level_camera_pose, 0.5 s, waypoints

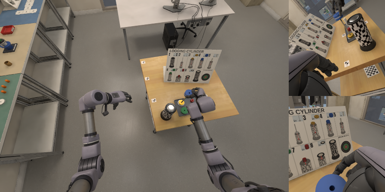R 324 719 341, -36 87 35, 77 6 64, 33, tips 14 13 124, 23 77 125, 5 45 62, -12 43 55, -28 41 51. L -144 698 253, 0 100 0, -87 0 -49, 96, tips 15 12 123, 26 -105 124, 5 -106 125, -16 -106 122, -40 -102 103. Base. Head -11 66. Camera 1802, 0 91 41, 100 0 0
R581680335464587535577506564033t500500500i500500500m500500500r500500500l500500500 L464675313500600500413500451096t500500500i500500500m500500500r500500500l500500500 B500500500 E500500

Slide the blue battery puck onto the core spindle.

R581683335464587535577506564018t506530494i497471491 L464674313
